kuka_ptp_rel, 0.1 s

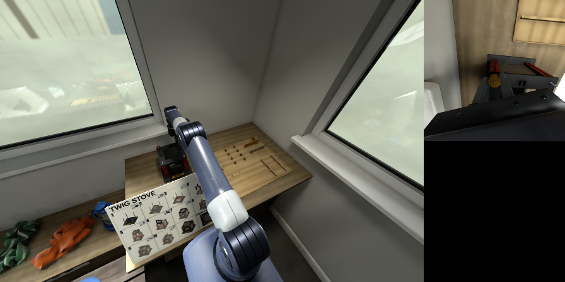R joints -2 74 24 0 81 -109, 731 27 160, 0 -1 -100, -93 -37 0, 25. Torso joints 583. Base. Camera 17 118 813, 66 -31 -69, -43 -90 0

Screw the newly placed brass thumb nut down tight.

PTP_REL {A1 0.10, A2 -0.09, A3 0.18, A4 0.19, A5 -0.17, A6 11.78}
GRIP(0.0)
